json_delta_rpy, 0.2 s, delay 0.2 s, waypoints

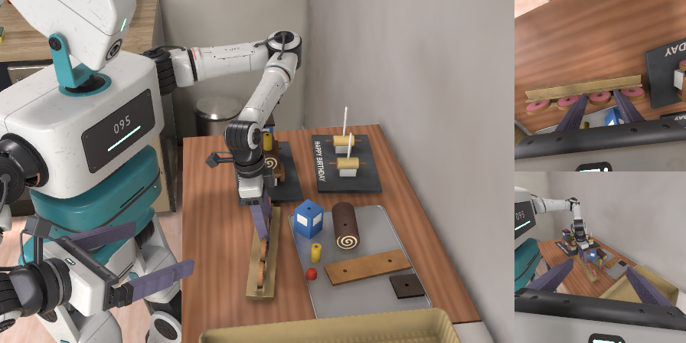R 400 -222 319, 21 91 -35, 98 -21 4, 128. L 382 167 45, 16 7 -98, -41 91 0, 65. Base. Camera 846 -671 929, -40 69 -60, 87 49 -2

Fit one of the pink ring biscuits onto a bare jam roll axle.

{"right": {"position": {"x": -0.5, "y": -1.0, "z": 0.0}}, "left": {"position": {"x": -0.2, "y": -0.1, "z": 0.6}, "grip": 0.38}}
